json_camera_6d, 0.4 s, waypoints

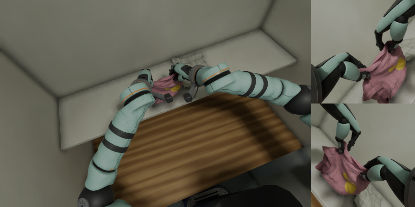R 75 -86 627, -15 31 94, -52 -83 19, 2, tips 12 47 101, 16 61 105, 3 62 105. L -19 -71 619, 17 20 97, 15 96 -22, 0, tips 14 -33 105, 18 -45 106, 6 -46 105. Base. Camera 1003, -11 -51 -85
{"right": {"position": [0.075, -0.086, 0.627], "rotation": [-0.843, 0.454, -0.289, -0.516, -0.835, 0.193], "gripper": 0.002, "thumb": [0.012, 0.047, 0.101], "index": [0.016, 0.061, 0.105], "middle": [0.003, 0.062, 0.105]}, "left": {"position": [-0.019, -0.071, 0.619], "rotation": [0.974, -0.185, -0.131, 0.153, 0.963, -0.223], "gripper": 0.000, "thumb": [0.014, -0.033, 0.105], "index": [0.018, -0.045, 0.106], "middle": [0.006, -0.046, 0.105]}, "base": [0.000, 0.000, 0.000]}

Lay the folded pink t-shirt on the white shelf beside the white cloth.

{"right": {"position": [0.078, -0.079, 0.628], "rotation": [-0.844, 0.453, -0.287, -0.517, -0.829, 0.213], "gripper": 0.000, "thumb": [0.017, 0.071, 0.085], "index": [0.017, 0.038, 0.097], "middle": [0.004, 0.053, 0.102]}, "left": {"position": [-0.017, -0.065, 0.620], "rotation": [0.973, -0.188, -0.130, 0.152, 0.957, -0.249], "gripper": 0.000, "thumb": [0.018, -0.069, 0.084], "index": [0.015, -0.018, 0.092], "middle": [0.004, -0.036, 0.099]}, "base": [0.000, 0.000, 0.000]}
